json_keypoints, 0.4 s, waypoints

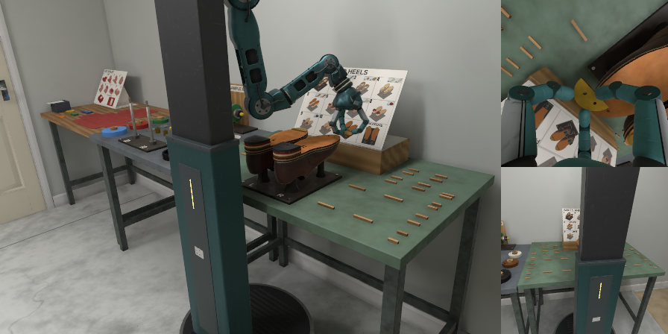R 349 -206 166, 0 1 -100, -34 94 1, 36, tips 0 -26 136, 23 13 136, -22 13 136. Base. Camera -769 -932 553, 63 69 -35, 72 -69 -6
{"arm": {"points": [348.8, -206.9, 286.3, 358.4, -231.8, 166.1, 339.5, -179.5, 166.6], "thumb": [0.0, -26.3, 135.9], "index": [22.7, 13.1, 136.3], "middle": [-22.3, 12.9, 136.4]}, "base": [0.0, 0.0, 0.000]}

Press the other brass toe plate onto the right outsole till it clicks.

{"arm": {"points": [348.9, -157.6, 276.3, 355.9, -175.2, 156.1, 342.2, -137.1, 156.5], "thumb": [0.0, -25.3, 135.8], "index": [18.1, 10.6, 134.0], "middle": [-17.3, 9.9, 133.6]}, "base": [-0.2, 0.0, 0.000]}
